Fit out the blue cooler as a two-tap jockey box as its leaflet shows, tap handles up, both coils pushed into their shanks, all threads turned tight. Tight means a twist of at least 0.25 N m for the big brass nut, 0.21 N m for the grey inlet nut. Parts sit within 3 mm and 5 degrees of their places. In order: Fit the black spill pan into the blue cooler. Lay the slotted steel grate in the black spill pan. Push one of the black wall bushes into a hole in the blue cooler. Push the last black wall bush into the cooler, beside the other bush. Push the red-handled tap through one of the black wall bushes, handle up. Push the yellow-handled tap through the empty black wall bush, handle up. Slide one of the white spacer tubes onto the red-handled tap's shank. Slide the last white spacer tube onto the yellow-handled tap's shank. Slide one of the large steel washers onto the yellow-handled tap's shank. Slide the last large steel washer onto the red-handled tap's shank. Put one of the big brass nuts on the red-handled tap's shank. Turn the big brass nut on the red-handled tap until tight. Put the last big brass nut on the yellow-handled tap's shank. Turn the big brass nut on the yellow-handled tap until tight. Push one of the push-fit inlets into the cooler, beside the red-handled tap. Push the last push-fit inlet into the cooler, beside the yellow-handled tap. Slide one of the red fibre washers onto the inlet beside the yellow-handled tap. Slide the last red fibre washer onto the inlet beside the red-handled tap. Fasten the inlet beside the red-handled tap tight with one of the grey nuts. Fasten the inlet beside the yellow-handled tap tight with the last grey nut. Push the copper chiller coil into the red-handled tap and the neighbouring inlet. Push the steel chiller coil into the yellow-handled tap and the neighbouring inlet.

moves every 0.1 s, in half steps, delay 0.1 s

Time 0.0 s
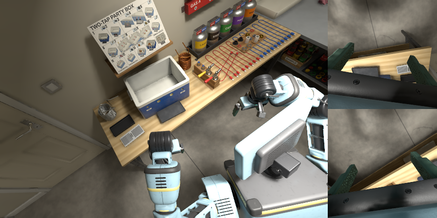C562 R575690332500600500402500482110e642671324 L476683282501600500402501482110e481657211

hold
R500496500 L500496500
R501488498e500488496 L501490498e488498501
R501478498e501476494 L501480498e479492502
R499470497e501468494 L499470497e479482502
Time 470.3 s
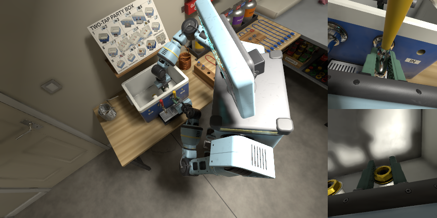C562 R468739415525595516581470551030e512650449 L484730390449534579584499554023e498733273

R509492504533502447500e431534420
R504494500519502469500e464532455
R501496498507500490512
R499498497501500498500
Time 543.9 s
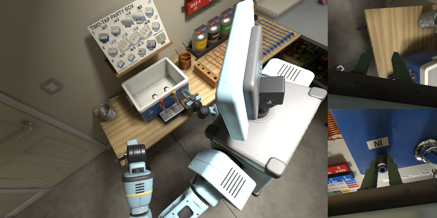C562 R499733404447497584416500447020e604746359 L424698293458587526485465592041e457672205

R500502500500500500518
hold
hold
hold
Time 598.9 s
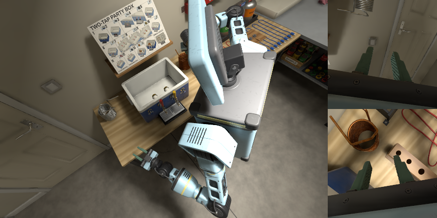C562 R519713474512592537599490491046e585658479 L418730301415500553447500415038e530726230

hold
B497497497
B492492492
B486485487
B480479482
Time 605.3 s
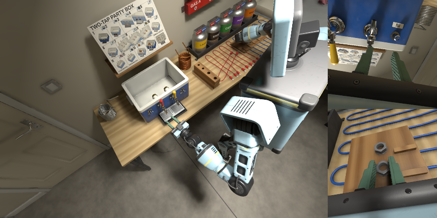C562 R666767555572549549557500418026e655688479 L472730350433500574426500433038e560726252

hold
R500492500e497490503
R500480500
R496454498
R493436490497498503500
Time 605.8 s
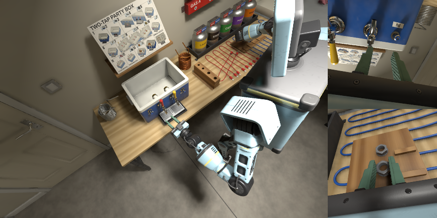C562 R666763555572549549557499418026e657684480 L471730351433500574426500433038e560726252

R478432470492494507500
R462442448488488512500
R448446432484484517500
R441444422479480517500
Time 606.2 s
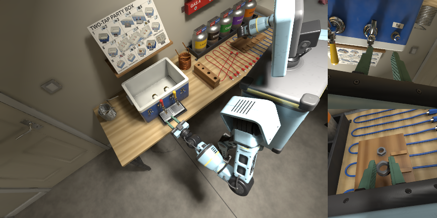C562 R658749545563559551564498423026e673671479 L472730350433500574426500433038e560726252

R435442415476480518500
R432442414477480520500
R430440413477478522500
R431440411477478520500
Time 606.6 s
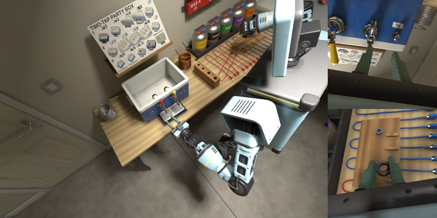C562 R644736527544575549576497435026e685666475 L471730350433500574426500433038e560726252

R439446422479482517500
R453458439483486514500
R470476460487490509500
R488490483
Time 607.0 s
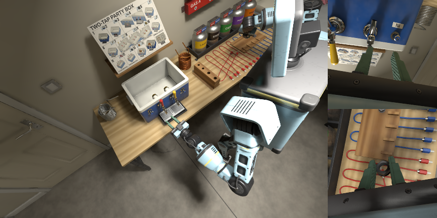C562 R633727513531585543583498444026e689664473 L471730350433500574426500433038e560726252

hold
hold
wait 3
R498502499
hold
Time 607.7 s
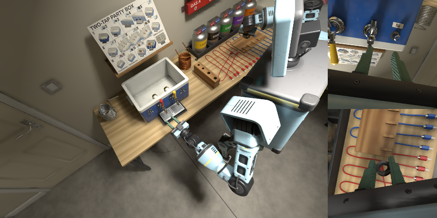C562 R633727513530585543583498444026e689664473 L472730350433500574426500433038e560726252

R498500499
hold
hold
B500500501
B503503508
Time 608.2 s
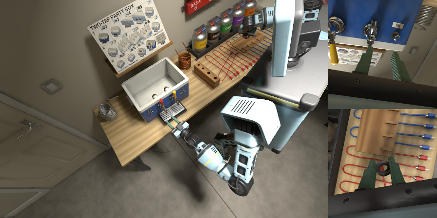C562 R632727513530585543583498445026e689664473 L471730350433500574426500433038e560726252

B509507521
B515513536
B521518549
B525521559
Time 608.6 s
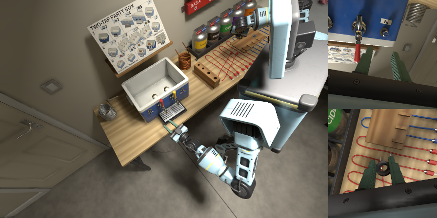C562 R603727515525585546589498455026e669664480 L463730334425500566434500425038e562726248

B528524567
B529526572
B530527573
B529526571
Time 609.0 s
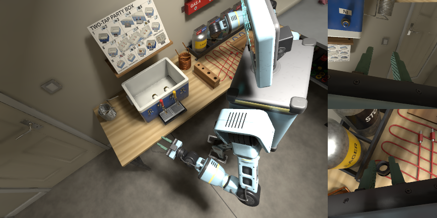C562 R558727510516585550596498472026e623664489 L454730306414500550450500414038e568726240

B526523565
B522520557
B518516545
B513511531
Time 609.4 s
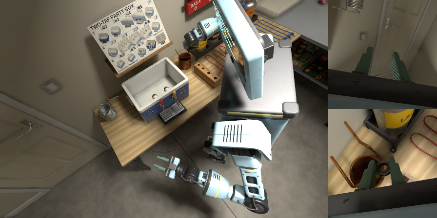C562 R517727498507585552599498489026e586664489 L450730279406500535465500406038e574726234

B507506517
hold
hold
hold
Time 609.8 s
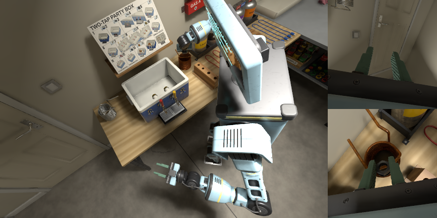C562 R511727495506585552600498492026e579664488 L450730275405500532468500405038e575726233

hold
hold
hold
hold
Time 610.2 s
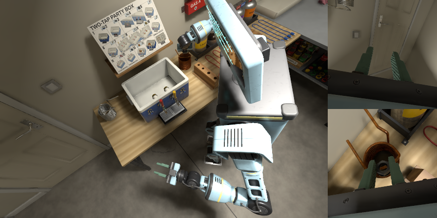C562 R510727495506585552600498493026e579664489 L450730275405500532468500405038e575726233

hold
R497470492489496499500 L497502531500508500500
R496436485477490498500 L494502566500516500500
R494406480466486498500 L492502595500522500500
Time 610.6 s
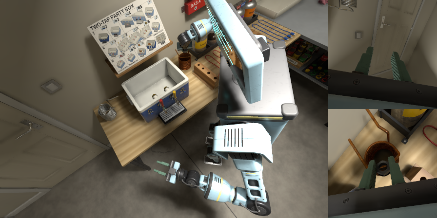C562 R510720494504589545600497496026e582662488 L449730282407500537463500407038e572726232

R489390471461484500500 L493504616500526500503
R477390450458484501500 L492504624500530500500
R462406430461482500500 L492506624499530497500
R445432409467484500500 L490506623499530497500
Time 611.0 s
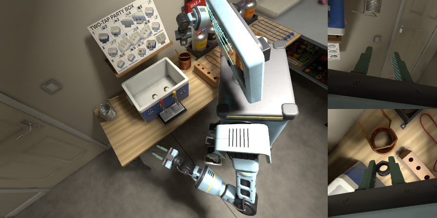C562 R505698484500598518600498509026e579658488 L448730307417500555445500417041e557730233

R433452397471486502500e426470493 L492504624500530500500
R429470391477488503500e420470488 L493506622500530500500
R429482391480490504500e422476484 L493506622499530497503
R427492390482492505500e420482479 L493506622499530497500
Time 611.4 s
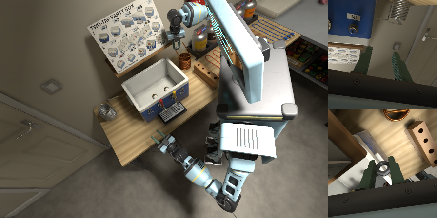C562 R490690461498600500598502519026e562652486 L447731335431500572428500431041e537731237

R425494391482492505500 L491502617500530500500
R425498389484492506500 L493502598500524500500
R425502389484492506500 L496504571499518497500
R427502390484492506500e418492458 L499502537
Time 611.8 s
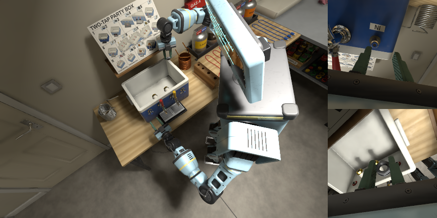C562 R474689437495599487597508524026e544650479 L446732356445500583417500445044e520730245

R426504392487494505500e420492453
R427506390486492507500e420500448
R427510390483490508500e425506444
R426516392481488509500
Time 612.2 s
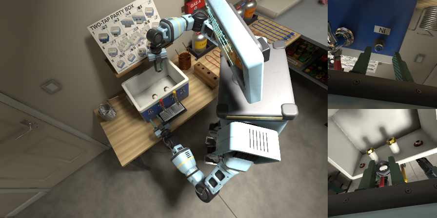C562 R458691413492597476595515529026e526650468 L446732357446500584416500446044e518730245

R426522393480486511500
R428540397475482515500
R433558406469476519500
R451586434465470524500e483580484
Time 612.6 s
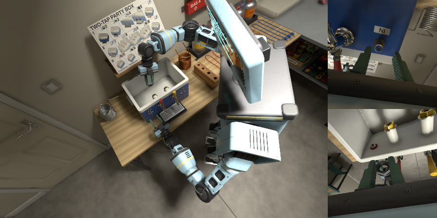C562 R442701389488588454586532539026e514659456 L446732357446500584416500446044e518729245

R471604463462466526500e505596502
R485596484467470524500e515594507
R490570493476480520500e513570501
R495538498487490509500
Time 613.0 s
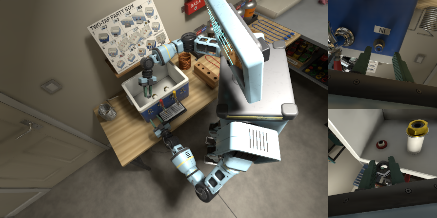C562 R439717385486575435572553545026e515677456 L446732357446500584416500446044e518729245

R499514502497496503500
hold
hold
hold
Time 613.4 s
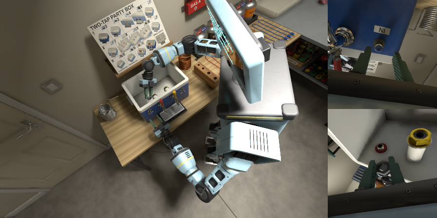C562 R439719385486573434571554545026e515678456 L446732357446500584416500446044e518729245

R500500500
hold
L501500503
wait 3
L490496522500502500496
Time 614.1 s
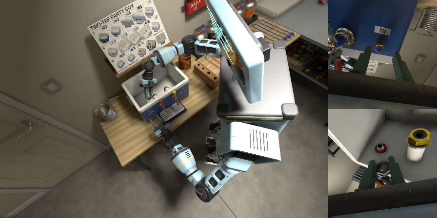C562 R439719385486573434571554545026e515678456 L446732358446500584416500446043e518730246

L481492542502500501492
L478492547
L482496540501500498496
L484496530
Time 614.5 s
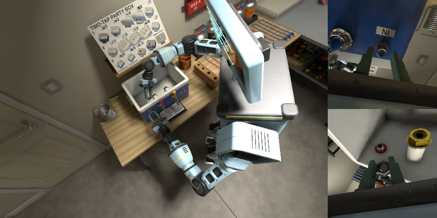C562 R439719386486573434571554545026e515678456 L442730367446499584416501446032e513731254

L486500522
L492500512
L498500504
L500500500
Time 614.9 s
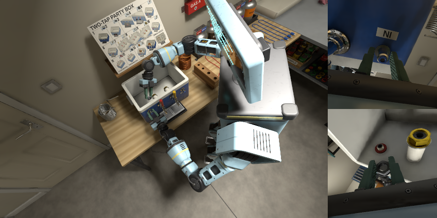C562 R439719385486573434571554545026e515678456 L440730369446500584416501446032e511731257

L500500500500500500468
hold
hold
hold
hold
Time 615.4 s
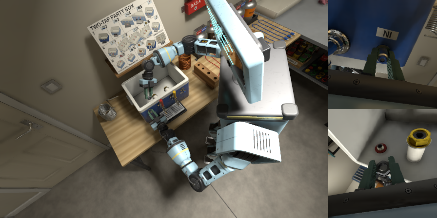C562 R439719385486573434571554545026e515678456 L440730369446500584416501446020e511731257

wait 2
L498502504497500501500
L496502505
L500500500500500500500
hold
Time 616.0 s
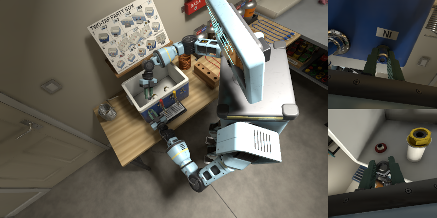C562 R439719385486573434571554545026e515678456 L440730369446500584416500446020e510730256

hold
hold
hold
hold
R485522493498500499500 L500502500
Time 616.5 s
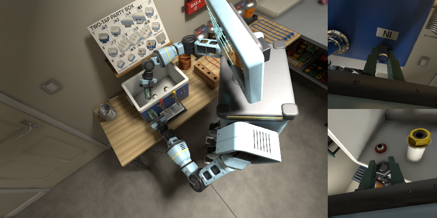C562 R439719385486573434571554545026e515678456 L440730369446500584416500446020e511731257

R471544487496498498500
R464554482
R466548482498500499500 L500502500498500499500
R478542481498500499500
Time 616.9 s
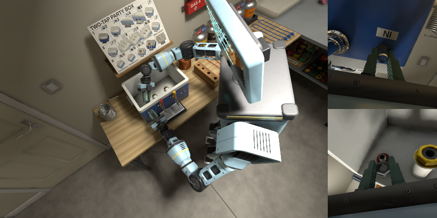C562 R432729382488572432571554545026e510684446 L440730369446500584416500446020e511731257

R489536482
R496520489500500500500
R500506496
hold
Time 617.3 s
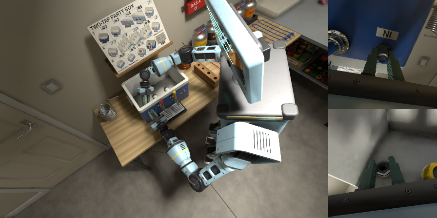C562 R430734380488572431571554545026e509686442 L440730369446500584416500446020e511731257

hold
hold
R498502499502502501500
R497502497504502502500
R496504494503502503500
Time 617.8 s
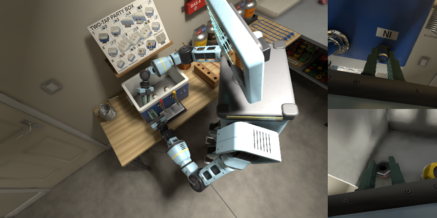C562 R430734379487573432571554545026e509686442 L440730369446500584416500446020e511731257

R497504492505502504500
R502504492504502502500
R503500493
R505500494
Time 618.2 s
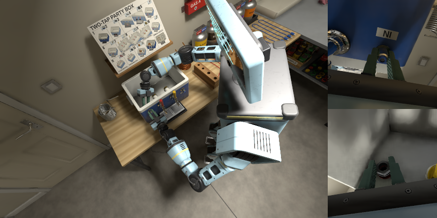C562 R430734378485574434571554545026e509686443 L440730369446500584416500446020e511731257

R503500493
R500500500 L500500500500500500500
hold
hold
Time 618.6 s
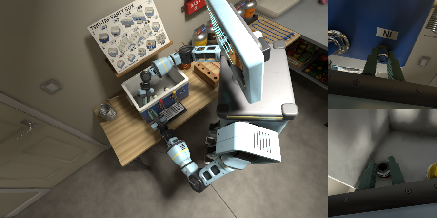C562 R431734377485574434571554545026e509686443 L440730369446500584416500446020e510730256

hold
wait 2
L500500500498500504500
L500500500486500522500
L500500500472500542500
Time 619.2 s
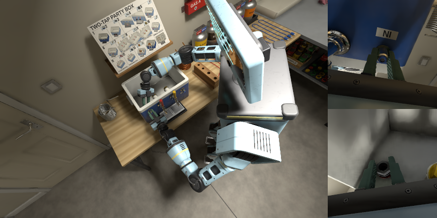C562 R431734377485574434571555545026e509686443 L440730369446500584417487447020e510730256

L498500499457502564500
L498500499447502577500
L498498499444500584500
L498498499444500584500
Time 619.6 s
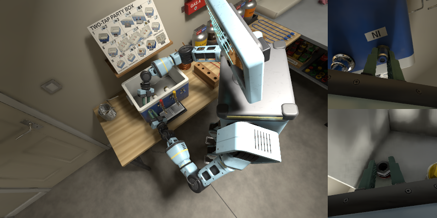C562 R430734377485574434571555545026e509686443 L440730369446500584443426463020e508729255

L498498499444502584500
L498498499444502584500
L498498499443502586500
R500502500 L498496499444500584500
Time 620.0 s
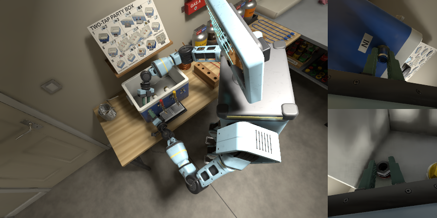C562 R430734377485573434571555544026e509686443 L440730369446500584494400496020e506726254

L498496499444500584500
L496496498441502585500
R500502500 L496494498441502585500e456454486
R500502500 L496494498444500584500
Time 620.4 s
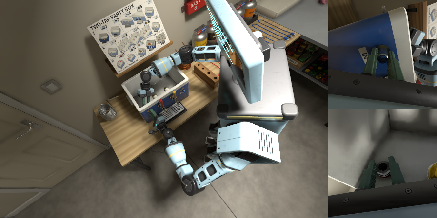C562 R431734377485573433571555544026e509686443 L440731369446500584560430539020e499719251

L496492498446500585500
L496492498444500584500
L496490500443500586500
L496490500447500583500e464456501
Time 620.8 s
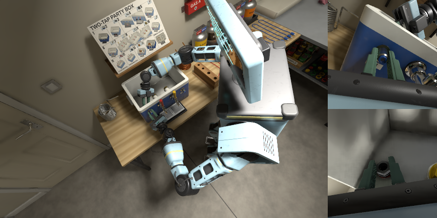C562 R431734377486573433571555545026e509686443 L440731369447501585585498553020e492711250

R500502500 L496490500453500573500
L496490500465498557500
L496490500481498531500
hold
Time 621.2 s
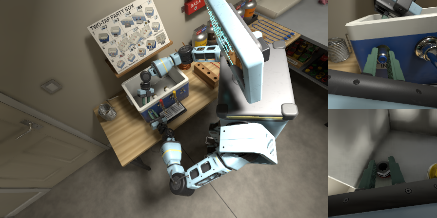C562 R431734377486573433571555545026e509686443 L440731369447501585579538549020e487706251

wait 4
R498502504
R498502505
R497502507
R500500500502500501500 L500500500500500500500
hold
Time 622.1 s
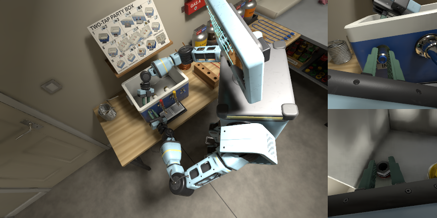C562 R431734377486573433571555545026e509686442 L440731369447501585578539548020e487706251

hold
hold
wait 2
R500502500502500501500 L500500500501500498510
L500500500500500500509
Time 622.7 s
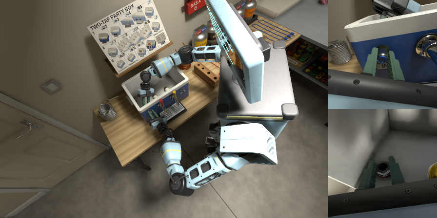C562 R431734377486573434571554545026e509686442 L440731369447501585578539549020e487706251

R500500500
hold
L500500500508500486500
L500500500522500466500
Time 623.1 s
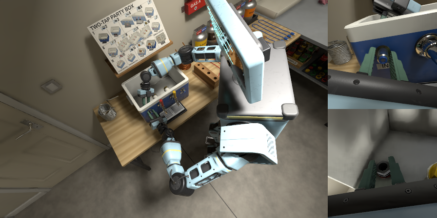C562 R431735377486574434571554545026e509686443 L440731369447501585580535549029e488706251

L500500500537500444500
L500500500549498426500
L500502500556498416500
L502502501558498412500
